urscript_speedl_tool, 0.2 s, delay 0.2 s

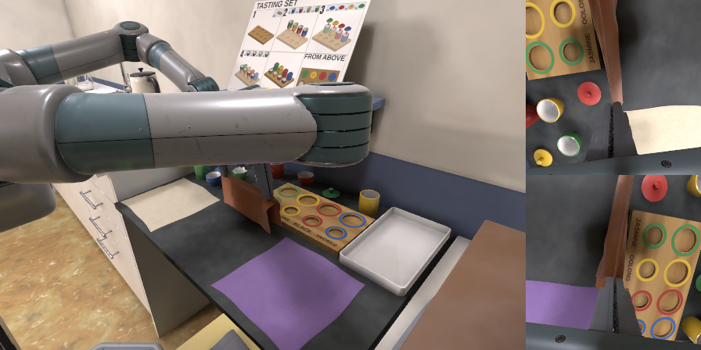R -7 423 725, 12 99 11, 72 -16 68, 3. L -137 423 867, 12 99 11, -72 16 -67, 3. Base. Camera 1331, -2 45 89, 100 4 0

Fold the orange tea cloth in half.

speedl(in_tool([0.002, 0.000, 0.001, 0.00, 0.00, 0.00]), a=5) # right
rq_move(245) # right
speedl(in_tool([0.004, -0.003, 0.000, 0.00, 0.00, 0.00]), a=5) # left
rq_move(245) # left
set_base([0.000, 0.000, 0.00])
